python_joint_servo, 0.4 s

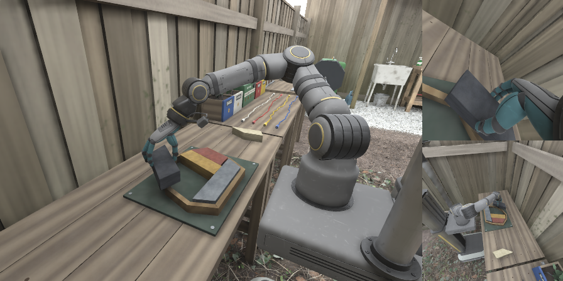R joints 60 58 87 114 -60 38 -3, 478 127 944, 0 -1 -100, 62 78 -1, 54, tips 13 6 105, 17 72 106, 3 73 106. Torso joints 539. Base. Camera 116 556 1260, 40 -81 -42, -89 -45 3
arm.servo_j([1.042, 1.009, 1.515, 1.994, -1.050, 0.667, -0.044])
arm.gripper.move(0.054)
arm.move_thumb(0.013, 0.006, 0.105)
arm.move_index(0.017, 0.072, 0.106)
arm.move_middle(0.003, 0.073, 0.106)
torso.move(0.539)
base.move(0.000, 0.000, 0.000)

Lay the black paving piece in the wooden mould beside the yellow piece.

arm.servo_j([1.301, 1.270, 1.638, 2.033, -0.908, 0.947, -0.636])
arm.gripper.move(0.039)
arm.move_thumb(0.015, 0.040, 0.098)
arm.move_index(0.017, 0.050, 0.103)
arm.move_middle(0.003, 0.059, 0.103)
